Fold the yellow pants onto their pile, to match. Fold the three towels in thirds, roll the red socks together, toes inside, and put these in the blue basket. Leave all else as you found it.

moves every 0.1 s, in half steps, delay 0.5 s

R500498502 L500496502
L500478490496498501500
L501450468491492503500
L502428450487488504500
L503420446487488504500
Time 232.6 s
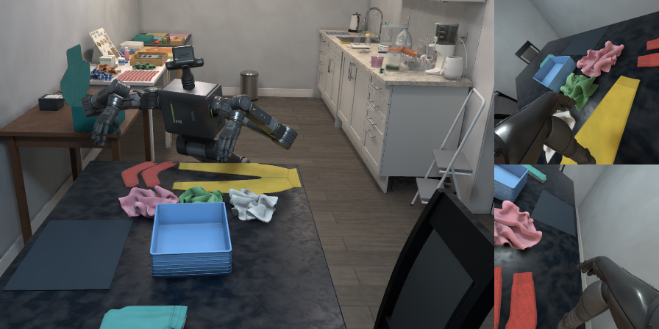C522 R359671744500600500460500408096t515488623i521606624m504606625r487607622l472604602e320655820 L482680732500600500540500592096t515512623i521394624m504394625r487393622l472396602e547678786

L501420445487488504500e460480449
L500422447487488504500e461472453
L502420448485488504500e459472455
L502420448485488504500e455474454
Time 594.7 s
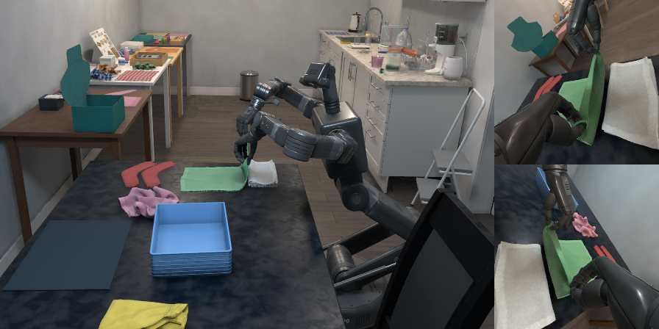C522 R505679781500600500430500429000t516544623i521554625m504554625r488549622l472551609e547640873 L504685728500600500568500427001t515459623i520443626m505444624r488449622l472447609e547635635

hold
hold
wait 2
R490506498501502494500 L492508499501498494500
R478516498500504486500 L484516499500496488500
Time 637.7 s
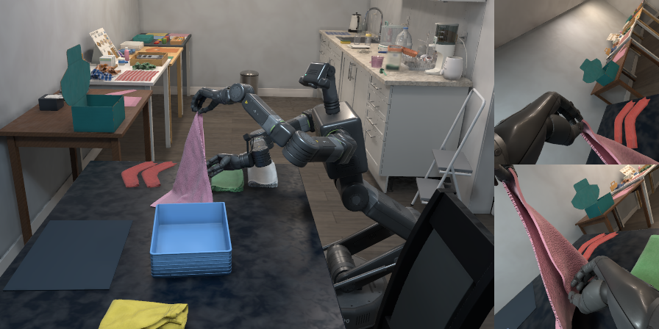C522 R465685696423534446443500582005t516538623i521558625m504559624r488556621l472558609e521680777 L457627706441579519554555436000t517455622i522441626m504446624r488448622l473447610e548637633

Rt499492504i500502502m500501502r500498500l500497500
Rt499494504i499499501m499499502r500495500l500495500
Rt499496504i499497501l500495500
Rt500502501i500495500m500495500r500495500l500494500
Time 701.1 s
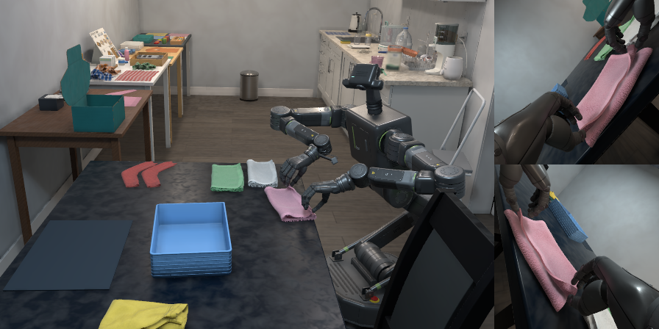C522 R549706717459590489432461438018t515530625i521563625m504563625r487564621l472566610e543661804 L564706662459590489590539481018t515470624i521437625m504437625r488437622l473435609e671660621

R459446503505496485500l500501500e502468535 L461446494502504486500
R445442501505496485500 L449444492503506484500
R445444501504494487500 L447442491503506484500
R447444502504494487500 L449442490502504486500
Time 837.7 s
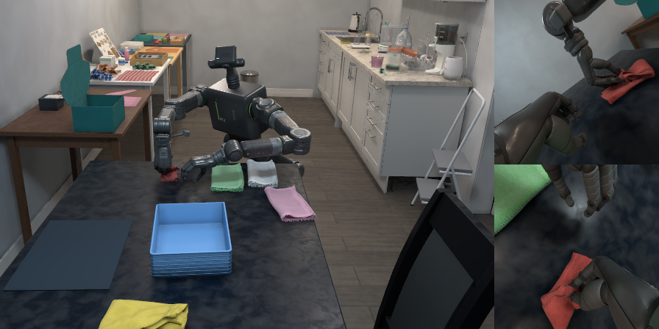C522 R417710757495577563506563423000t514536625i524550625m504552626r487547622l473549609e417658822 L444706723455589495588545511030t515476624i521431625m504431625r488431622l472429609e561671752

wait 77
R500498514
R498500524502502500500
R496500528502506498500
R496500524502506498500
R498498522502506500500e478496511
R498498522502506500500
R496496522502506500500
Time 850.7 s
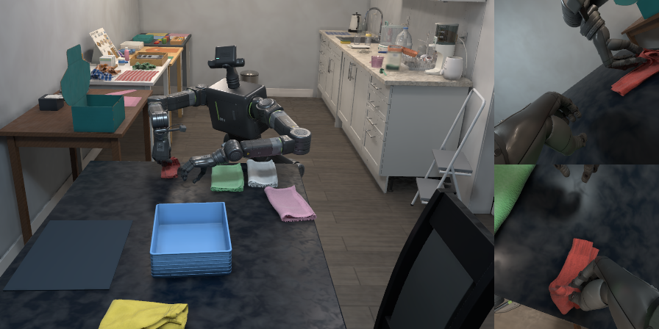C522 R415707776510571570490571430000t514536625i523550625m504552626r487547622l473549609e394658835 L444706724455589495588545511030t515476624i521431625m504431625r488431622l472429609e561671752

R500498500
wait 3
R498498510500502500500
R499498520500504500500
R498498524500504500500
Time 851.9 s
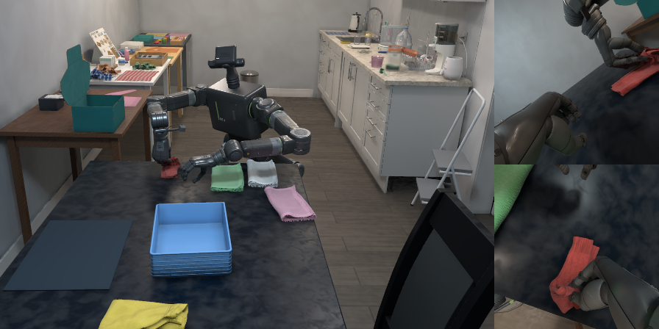C522 R415707777511570570489571431000t514536625i523550625m504552626r487547622l473549609e392658836 L444706723455589495588545511030t515476624i521431625m504431625r488431622l472429609e561671752

R501510492498500500500
R502508490
R502504490496498501500
R502506490494498501500
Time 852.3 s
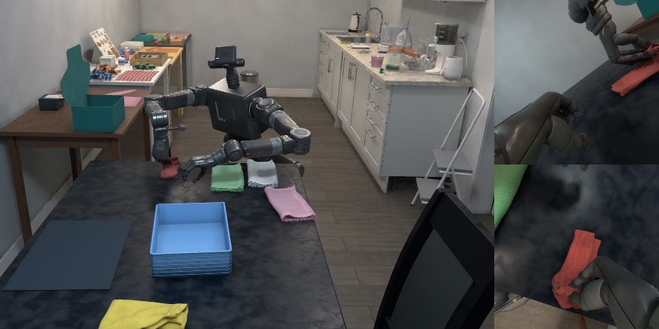C522 R414707781513570570486572431000t514536625i523550625m504552626r487547622l473549609e389658839 L444706724455589495588545511030t515476624i521431625m504431625r488431622l472429609e561671752

R501502494496498501500
hold
hold
hold
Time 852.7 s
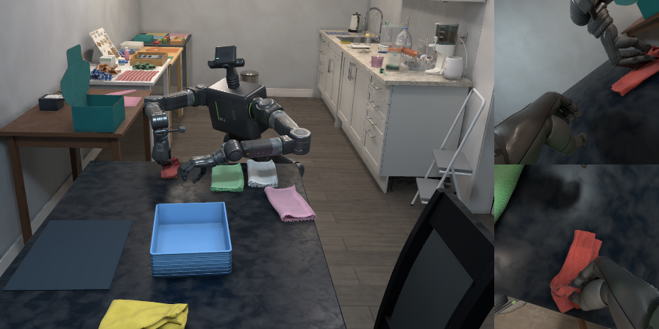C522 R414709780514570570486571431000t514536625i523550625m504552626r487547622l473549609e390659839 L444706723455589495588545511030t515476624i521431625m504431625r488431622l472429609e561671752

R501498506498506500500t503523491i496489495m501493496r500501500l500501500
R501496508496512499500t502516495i497494498m500496498r500503500l500503500
R502496511496514499500t502503498i499507501m500505499r501506499l499509500
R502496511496514499500t503505499i500504500m500502499r500506500l499507500
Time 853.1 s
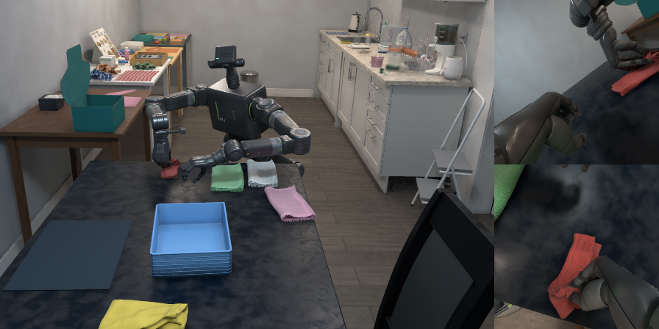C522 R415710778512572568487569429000t514536625i523550625m504552626r487547622l473549609e390659838 L444706724455589495588545511030t515476624i521431625m504431625r488431622l472429609e561671752

R502496511496510501500t503499499i499506498m500507499r500510500l500508500
R501496508494504501500t503503499i500509500m500502499r500504500l500502500
R503494509493500503500t503497499i500512497m500508499r500507500l500506500
R503496509491500503500t502500499m500501500r500502500l500502500
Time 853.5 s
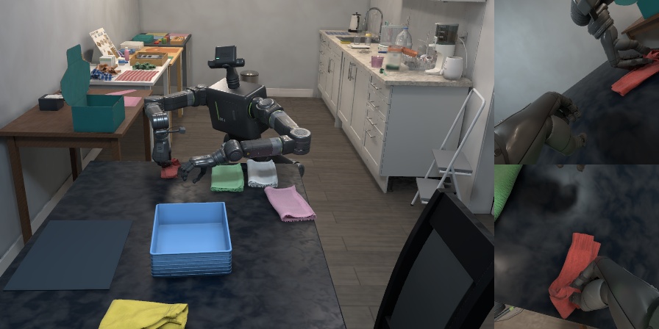C522 R415710779516573567483568429001t512535625i521550626m504552626r487549622l473551609e389660839 L444706723455589495588545511030t515476624i521431625m504431625r488431622l472429609e561671752

R501494508491500503500t501493500i500507499m500506501r500507500l500507500
R501496508492500501500t500495500i500502501
R501496508489500502500t499490500i500505501m500509500r500510500l501509500
R502496511487500504500t499496501i500500501m500504500r500504500l500505500
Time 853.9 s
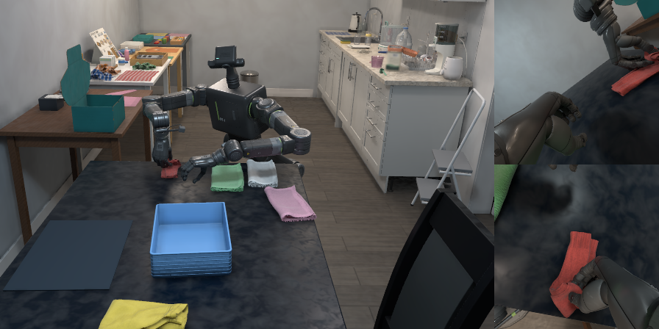C522 R416710780519575563479566428008t515536624i521558626m504558625r488557621l472559609e386660842 L444706724455589495588545511030t515476624i521431625m504431625r488431622l472429609e561671752

R504494511485500504500t499492500i500506500m500507499r500508500l500508500
R502494512485500504500t500497500i500501500m500502500r500502500l500503500
R502496512485500504500t500493500i500507500m500507500r500507500l500507500e485494520
R502498512485500506500t500498500i500502500m500502500r500502500l500502500
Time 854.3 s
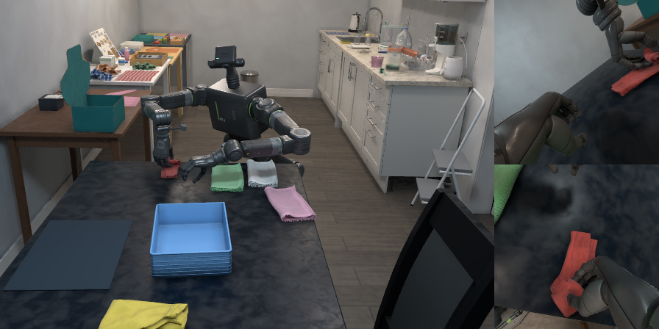C522 R416710781517579559478561424020t516530624i521567625m504564626r488564621l472566609e384659845 L444706724455589495588545511030t515476624i521431625m504431625r488431622l472429609e561671752

R504498513481500507500t500493500i500507500m500507500r500507500l500507500
R504500515476500508500t500498500i500502500m500502500r500502500l500502500
R503502517472500508500t500493500i500507500m500507500r500507500l500507500
R503502517470500507500t500498500i500502500m500502500r500502500l500502500
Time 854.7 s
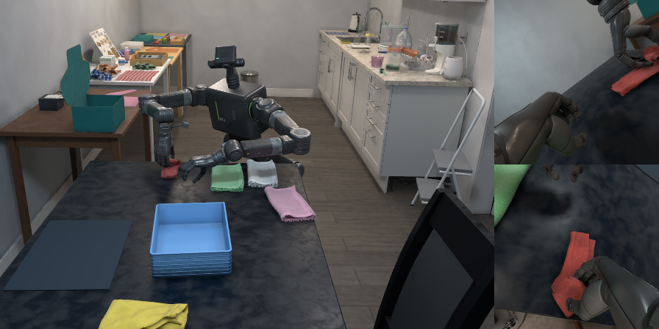C522 R416709782515585550476553418032t515523624i521571625m504570625r487571622l472573610e380659849 L444706724455589495588545511030t515476624i521431625m504431625r488431622l472429609e561671752

R503502517472500508500t500493500i500506500m500507500r500507500l500506500
R504504515472500508500t500498500i500501500m500501500r500501500l500501499
R504506513470500507500t500496500i500504500m500504500r500503500l500503499
R502508511470500509500i500502500m500501500
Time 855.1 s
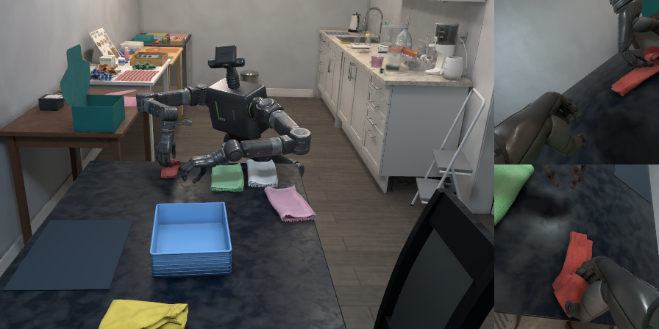C522 R417710784510592538474539412043t515518624i521576625m504576625r487577622l472578610e376659854 L444706724455589495588545511030t515476624i521431625m504431625r488431622l472429609e561671752

R501508508470500509500e487512528
R503508507472500508500
R501504506481500505500
hold
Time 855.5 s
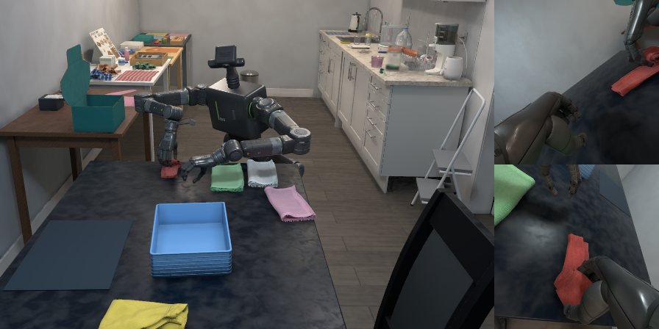C522 R417711786505598518473519406053t515513624i521581625m504581625r487582622l472583609e372661862 L444706724455589495588545511030t515476624i521431625m504431625r488431622l472429609e561671752

hold
hold
R498496498504500499500t500504500i500498500m500499500r500495500l500495500
R497494493507500497500t501512499i500494500m500497500r500494500l500494500
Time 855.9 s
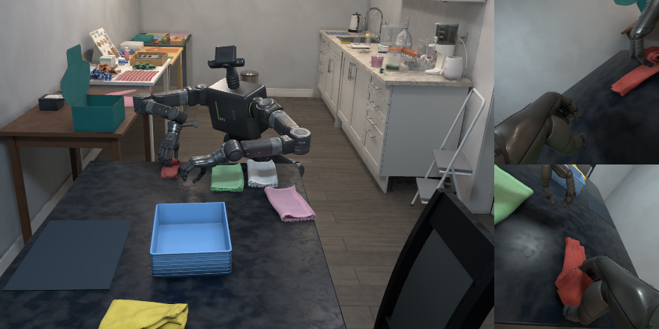C522 R418713786500600499472499404056t515511624i521582625m504582625r487583622l472585609e369663868 L444706724455589495588545511030t515476624i521431625m504431625r488431622l472429609e561671752

R497494491509500497500t501519497i499490499m500495499
R497496491511502496500t501521497i499489499m500493499r500496500l500496500
R495494491519502495500t501516497i500490499m500493499r500495500l500495500
R496492489528500490500t501511498i500492499m500493500r500493500l500494500
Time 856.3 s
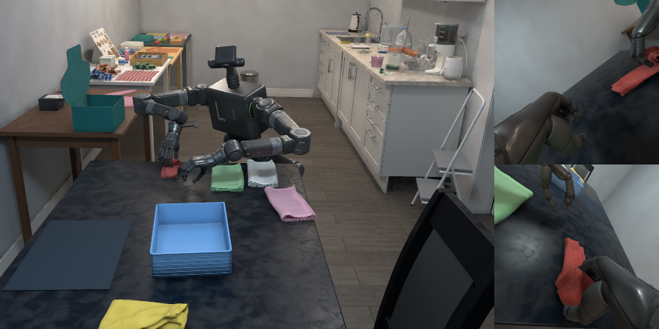C522 R417713786499600497472497404056t515511624i521582625m504582625r487583622l472585609e369664869 L444706724455589495588545511030t515476624i521431625m504431625r488431622l472429609e561671752

R496490489534500489500t501508498i500492499m500493499r500493500l501493500
R496492489534500489500m500494500r500494500l501494500
R498492489528500492500t500503500i500496500m500495500r500494500l500494500
R497492491521500493500t499499501l500495500
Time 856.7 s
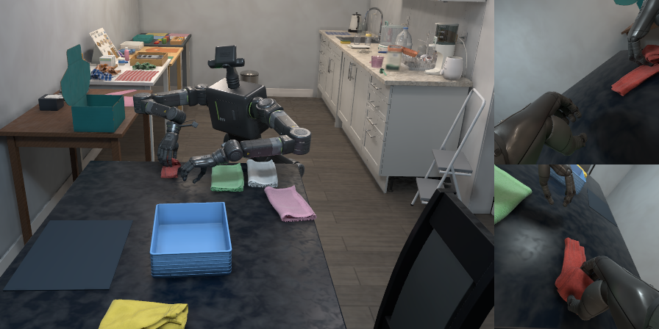C522 R417712785502600505471505404028t516531622i520572624m504576624r487576622l472578609e370663866 L444706724455589494588545511030t515476624i521431625m504431625r488431622l472429609e561671752

R497492491519500495500t499497501i500499500r500496500l500496500
R495494493517500495500t499497501i500499500m500499500r500497500l500497500
R497494491517500495500t499496502i500501501r500499500l500499500
R497494491515500494500t499493502i500503501m500501501r500503500l500503500
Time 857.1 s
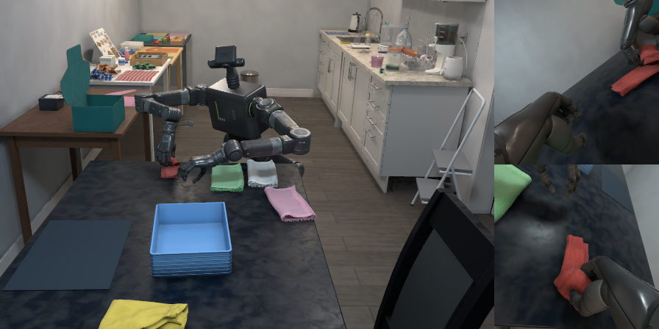C522 R416711783508596527472528408012t517539620i521564624m504568624r487568622l473570609e373660859 L444706723455589494588545511030t515476624i521431625m504431625r488431622l472429609e561671752

R498494488511498498500t499491502i500505501m500503501r500505500l500506500
R494494485506500499500t500492501r500505500e516490478
R495492483504500499500i500503500m500503500r500504500l500504500
R495494481t500497500i500502500r500503500
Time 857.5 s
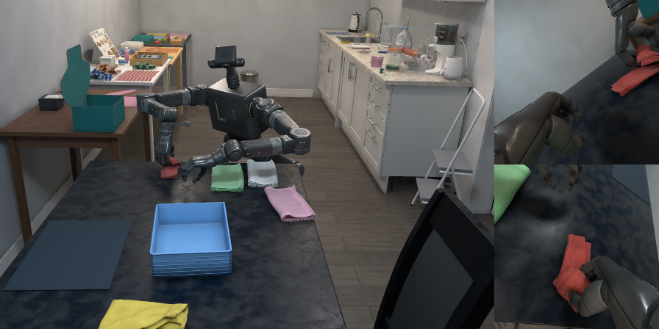C522 R416710781512591540474542413014t516535622i521563624m504566624r487563622l472565609e377659853 L444706724455589494588545511030t515476624i521431625m504431625r488431622l472429609e561671752

R497496481t500498500i500502500m500502500l500502500
R495498483t500497500i500503500m500502500r500502500l500503500
R495500483r500502500
R497500483
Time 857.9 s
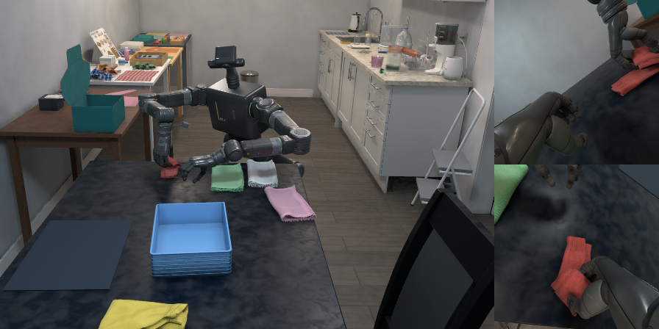C522 R415709778514587546475548416027t515526624i521568625m504568625r487568622l472570609e380658849 L444706724455589495588545511030t515476624i521431625m504431625r488431622l472429609e561671752

R498498489
hold
hold
hold
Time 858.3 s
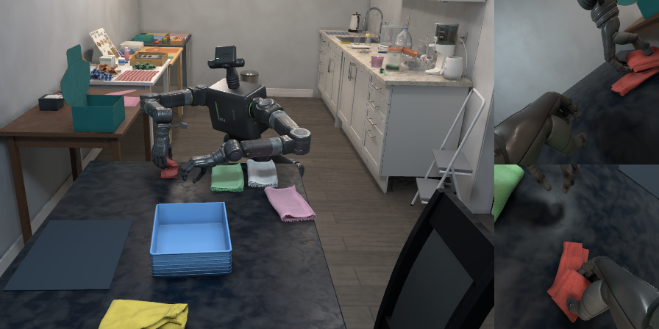C522 R414709774514587547475549417032t515523624i521571625m504571625r487571622l472573609e383657846 L444706724455589494588545511030t515476624i521431625m504431625r488431622l472429609e561671752

hold
R501498506496496501500t500496500i500503500m500504500r500503500l500503500
R502496511491494503500t500497500
R502496514489492502500t500494500i500506500m500506500r500506500l500506500
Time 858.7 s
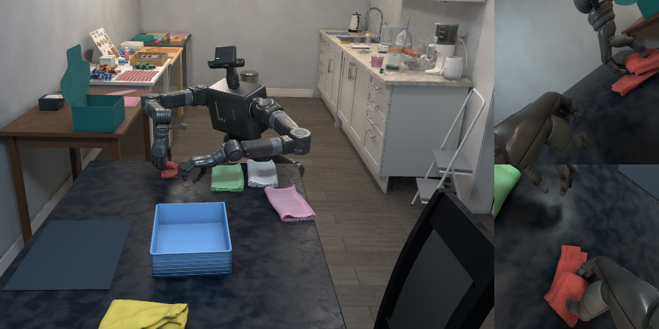C522 R414709772514587547475549416034t515522624i521572625m504571625r487572622l472574609e384657844 L444706723455589495588545511030t515476624i521431625m504431625r488431622l472429609e561671752

R502496512489492502500t500497500i500502500m500502500r500502500l500503500
R500496512489492502500t500493500i500506500m500506500r500507500l501504500
R502496512487492504500t500498500i500502500m500502500r500502500l500502500
R502498514485494504500t500493500i500507500m500507500r500507500l500507500
R504500515481498503500t500498500i500502500m500502500r500502500l500503500
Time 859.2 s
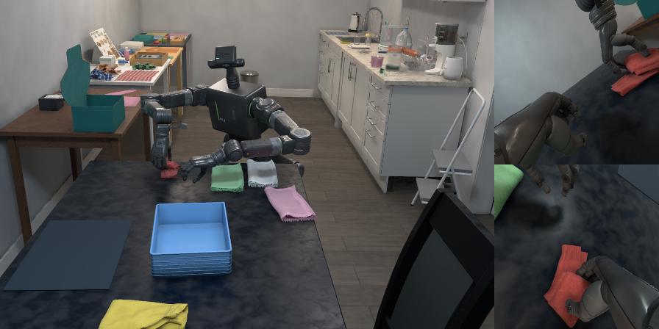C522 R414709773512588545477547415039t515520624i521574625m504574625r487574622l472576609e383657845 L444706723455589495588545511030t515476624i521431625m504431625r488431622l472429609e561671752

R501502516481500503500t500493500i500507500m500507500r500507500l500507500
R501502516479500505500t500498500i500501500m500502500r500501500l500501500
R502502514479500505500t500493500i500506500m500507500r500506500l500505500
R502502514479500505500t500493500i500506500m500506500r500506500l500505499
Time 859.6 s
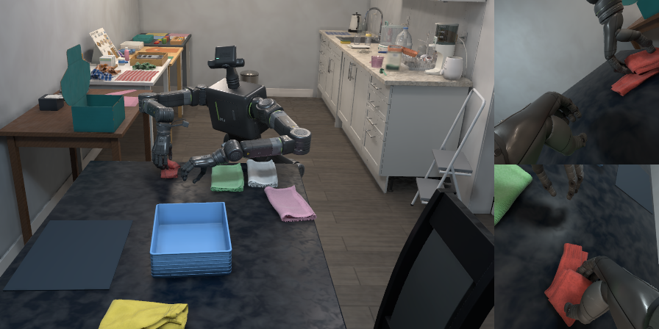C522 R414708774508592539481539410050t515514624i521579625m504579625r487580622l473581609e380658849 L444706724455589495588545511030t515476624i521431625m504431625r488431622l472429609e561671752

R502504512477500504500
R502508512473500506500e482512534
R500510510469500505500e482516536
R500510510471500505500t500503500i500497500m500497500r500498500l500498501
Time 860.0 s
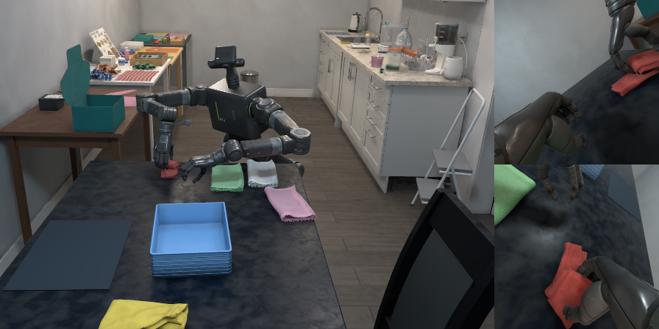C522 R414709777505596526481527406061t515509624i521585625m504585625r487585622l472588609e375659856 L444706724455589495588545511030t515476624i521431625m504431625r488431622l472429609e561671752

R502508511479500503500t501508500i500496500m501498500r500494500l500494501
R503500509t501515500i500493500m501496500
R501498506496500501500t501522499i500489500m500494500r500494500l500495500
R501498508t501520498i500488500m500492500r500494500l500496500
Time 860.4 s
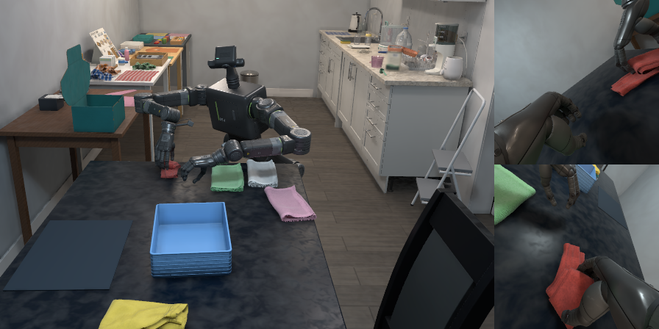C522 R415711778502599510480510402073t515503624i521590625m504590625r487591622l472592608e372661862 L444706724455589495588545511030t515476624i521431625m504431625r488431622l472429609e561671752

R501500508t501516497i500489499m500491499r500492500l500493500
R501498508498500500500t500508498i500492499m500491499r500490500l500491500
R501498508t500501500m500493500r500490500l500491500
R501498508498500502500t499497501r500492500l500493500
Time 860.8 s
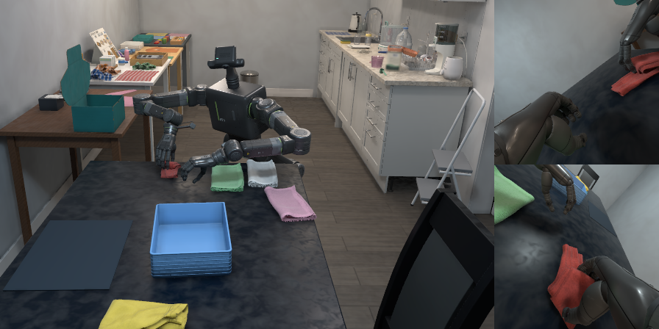C522 R415712779499600495480495402063t515509624i521586625m504588625r487586622l472587609e369665867 L444706724455589494588545511030t515476624i521431625m504431625r488431622l472429609e561671752

R501498506t499496501m500497500r500494500l500494500
Rt500496501m500498500
Rt500497501i500500501
Rt500497501l500499500
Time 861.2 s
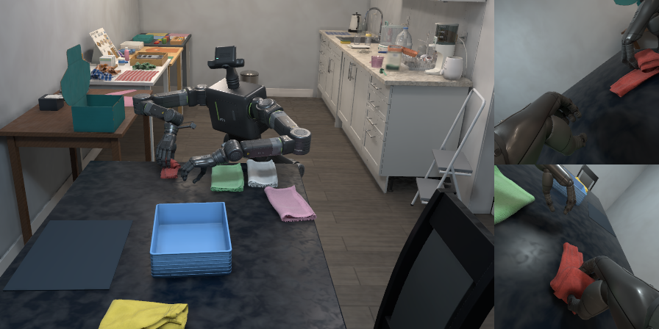C522 R415712780499600494480494402031t516530622i521573625m504578624r487578622l472579609e369665868 L444706724455589494588545511030t515476624i521431625m504431625r488431622l472429609e561671752

Rr500499500l500499500
Rr500498500l500498500
Rm500499500
hold
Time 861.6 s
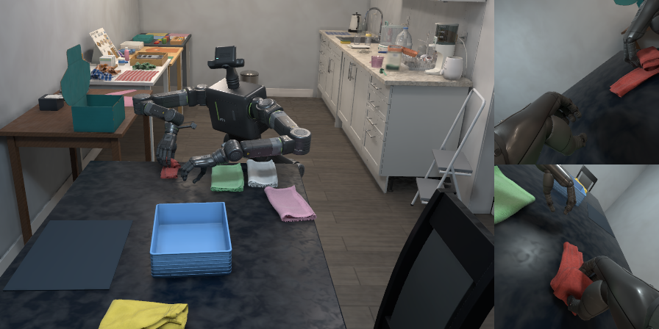C522 R415712781498600493480493402031t515526623i521571624m504573625r487569622l472571609e369665869 L444706724455589495588545511030t515476624i521431625m504431625r488431622l472429609e561671752

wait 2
R501496504500500498500
R501496506502500498500t500499500r500502500l500501500
R501494508504500499500t500496500i500503500m500503500r500506500l500506500
R501494506509500497500t500494500i500504500m500504500r500509500l500509500
R500494500517498497500i500504500r500508500l500509500
R499492496525494496500
R497490491531494495500
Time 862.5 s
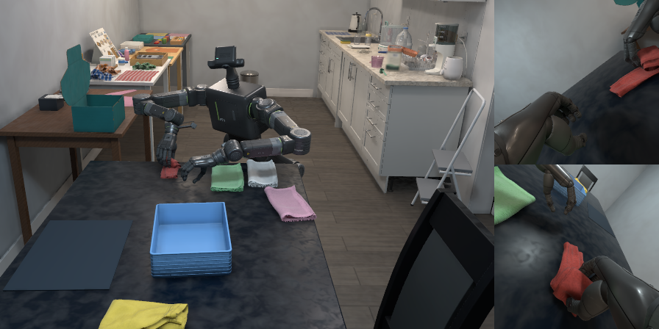C522 R415712781499600493480493402033t515524624i521571625m504572625r487567622l472569609e369665869 L444706724455589495588545511030t515476624i521431625m504431625r488431622l472429609e561671752

R499490492534494493500
R499490492533494495500
R501492492533492495500
R502492490533492495500e533482449
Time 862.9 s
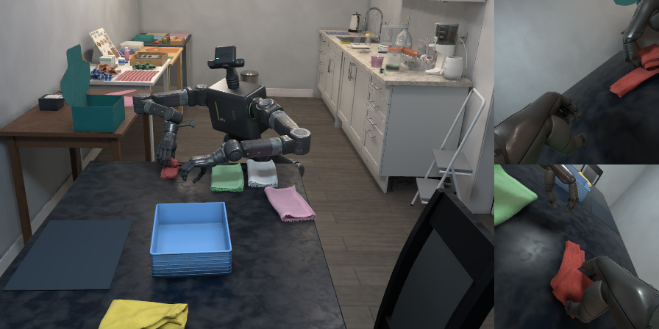C522 R416712782500600502481502402042t515518624i521575625m504575625r487576622l472578609e369664868 L444706724455589494588545511030t515476624i521431625m504431625r488431622l472429609e561671752

R502494486537490496500e540482442
R501496484539490496500
R503498484539490496500
R503496484539490498500
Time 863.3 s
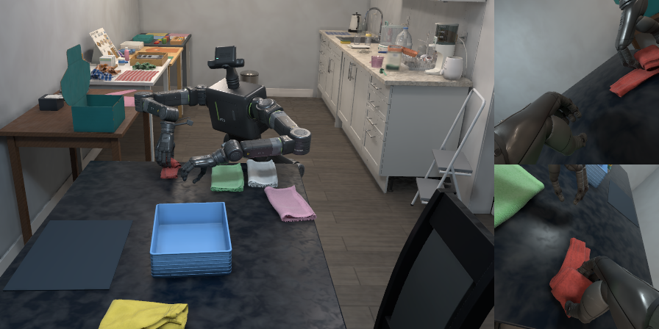C522 R415710781503597525486525404043t515518624i521576625m504576625r487577622l472579609e373659860 L444706723455589495588545511030t515476624i521431625m504431625r488431622l472429609e561671752

R502496488537490498500
R501498494525494498500
hold
hold
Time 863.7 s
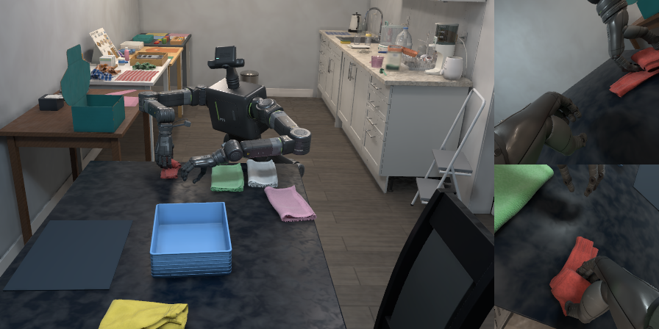C522 R416709778504587550493550414043t515518624i521576625m504576625r487577622l472579609e380656849 L444706724455589495588545511030t515476624i521431625m504431625r488431622l472429609e561671752

Rm500501501
R500498502
R502498502496500501500t500499501i500501500m500502501r500501500l500501500
R501498506483506503500t500499500m500502500
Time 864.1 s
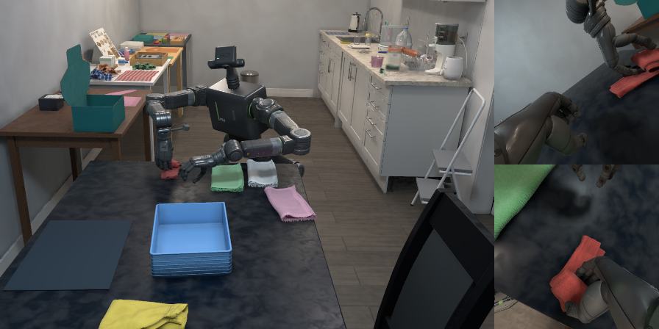C522 R416708776502574567499567426043t515518624i521576625m504576625r487577622l472579609e391656837 L444706723455589495588545511030t515476624i521431625m504431625r488431622l472429609e561671752

R500496514471512503500t500498500i500502500m500503500r500502500l500502500
R499496518463514502500m500503500
R501496518463514502500t500498500i500503500r500502500l500502500
R501500516465510504500t500498500r500502500
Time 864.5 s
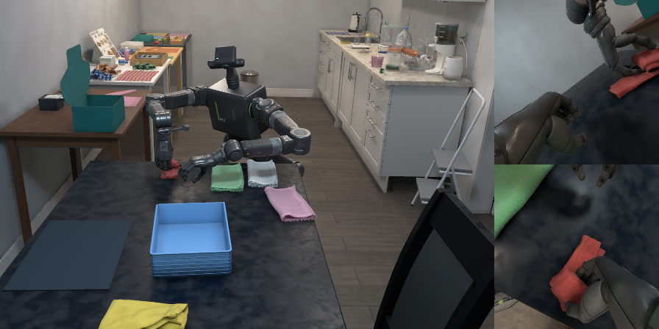C522 R416708776502574567499567426043t515518624i521576625m504576626r487577622l472579609e391656837 L444706724455589494588545511030t515476624i521431625m504431625r488431622l472429609e561671752

R502500514467504505500t500497500i500503500m500502500r500503500l500502500
R502502514471500503500e471502542
R500502514471500503500t500498500i500502500r500502500l501502500
R500502514471500503500t500498500i500502500m500502500r500502500l501502500
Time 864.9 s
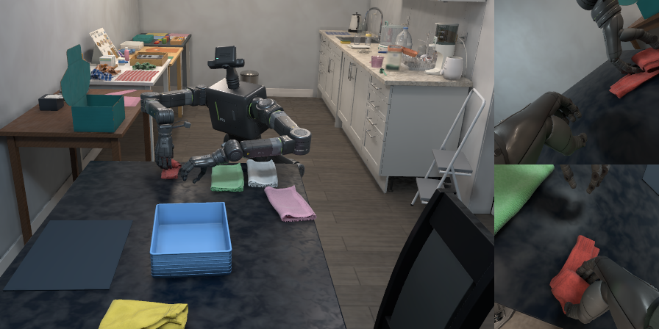C522 R416709778505586551492551414047t515516624i521578625m504579626r487578622l472581609e384656845 L444706724455589495588545511030t515476624i521431625m504431625r488431622l472429609e561671752

R502504512469500503500i500501500m500501500r500501500
R500504510471500503500
R500506510471500503500t500501500l500499500
R500506510471500503500
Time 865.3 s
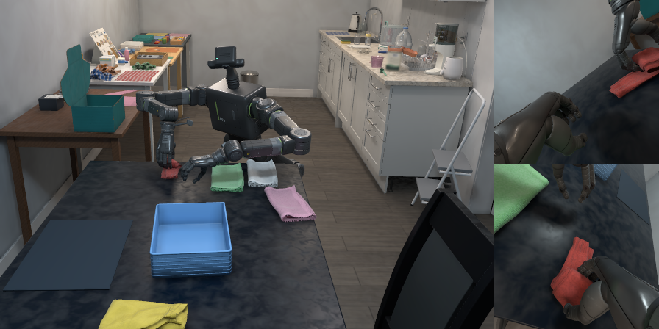C522 R417710780503595530488531406053t515513624i521581625m504581626r487581622l472583609e376657855 L444706724455589495588545511030t515476624i521431625m504431625r488431622l472429609e561671752

R501506508473500504500t500503500i500497500m500497500r500497500l500498500
R501504508481500503500t500504500i500498500m500499500r500494500l500494500
R501500506490500500500t501508500i500496500m500497500r500494500
R501498506496500501500t500504500i500496500m500495500l500497500
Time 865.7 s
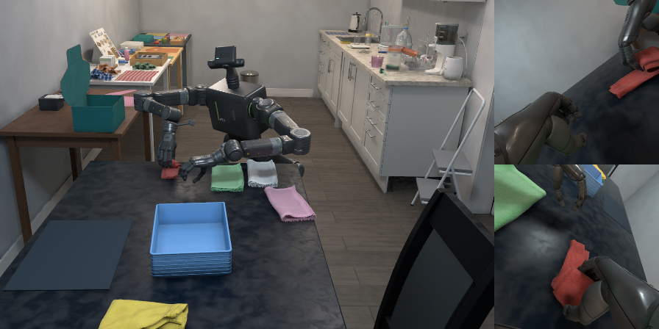C522 R417711781501599510487510401055t515512624i521582625m504582626r487582622l473585609e371659863 L444706724455589495588545511030t515476624i521431625m504431625r488431622l472429609e561671752

R501498506496500501500i500498500m500498500r500496500l500497500
Rt500506499i500495499m500497499r500496500l500496500
R499500506496500499500t501511498i500493499m500496499r500495500l500495500
R499498506
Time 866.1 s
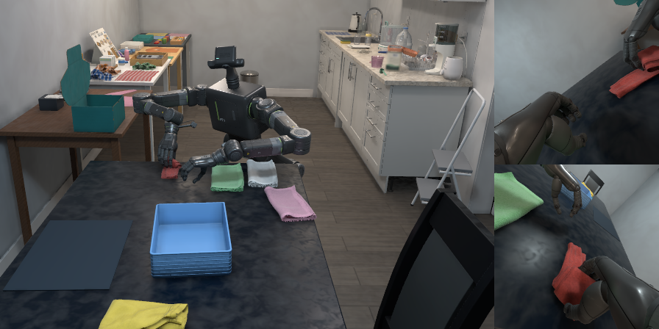C522 R417712781499600494487494401050t515515624i521580625m504580626r487578622l473580609e368664869 L444706724455589495588545511030t515476624i521431625m504431625r488431622l472429609e561671752

R501498508496500499500t500508499i500495500m500496500r500497500l500497500
Rt500505500i500496500m500496500r500497500l500496500
R501498506496500501500t500504500i500496500r500497500
R501498506t500504500i500496500m500496500r500496500l500496500
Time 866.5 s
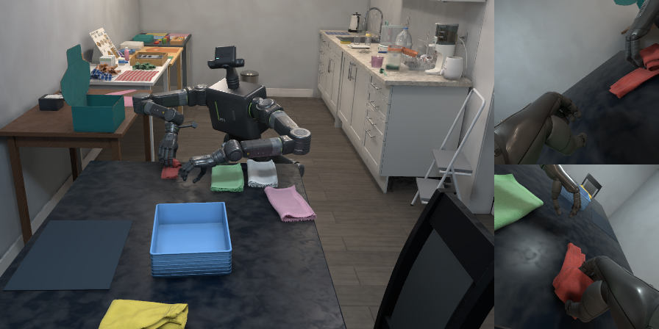C522 R417712782498600492487491401040t515521624i521575625m504577625r487573622l473575609e368664870 L444706724455589495588545511030t515476624i521431625m504431625r488431622l472429609e561671752

R501498508496500501500t500505499i500496499m500496499r500496500l500496500
Ri500496499r500496500l500496500
R499498506496500499500t500504499i500496500m500497500r500496500l500497500
R499498506i500497500l500498500
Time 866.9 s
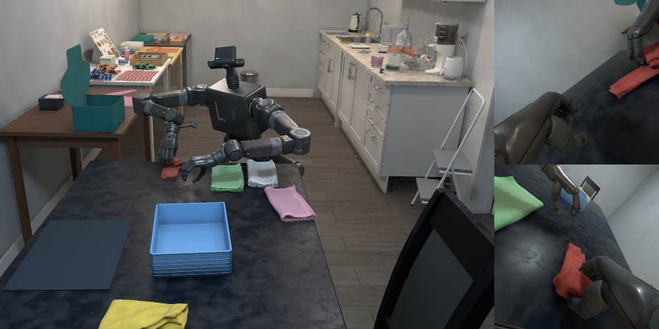C522 R417712783499599489487489401025t516530623i521569625m504571625r487569622l473571609e368665872 L444706724455589495588545511030t515476624i521431625m504431625r488431622l472429609e561671752

R501500506496500499500t500503500i500497500m500498501l500498500
R501498506496500501500t500503500m500497500r500498500l500498500
R501498506t500504499i500497499l500498500
Rt500504499i500496499m500497499r500497500l500497500
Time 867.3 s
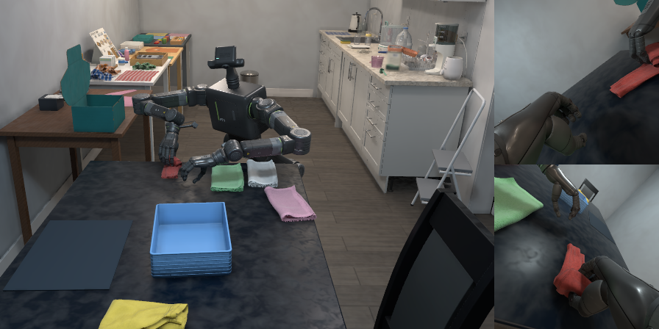C522 R417712784498599487487487402016t516535622i521565624m504567624r487565622l473566609e367666873 L444706724455589495588545511030t515476624i521431625m504431625r488431622l472429609e561671752

Rt500504499
hold
Rm500498500
Ri500496500
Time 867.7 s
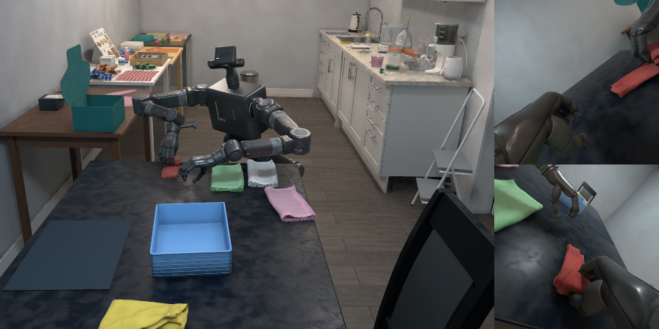C522 R417712784498599484487484402012t516536622i521563624m504564625r487562622l472564609e367667874 L444706724455589495588545511030t515476624i521431625m504431625r488431622l472429609e561671752

Rt501504499r500499499l500499500
R499498504498500500500m500498500
Rt501505499i500496499r500498500l500498500
Rt500506499i500495499m500497500
R500498502r500498500
Rm500497499l500499500
Rt500507498i499494498m500497499r500498500l500498500
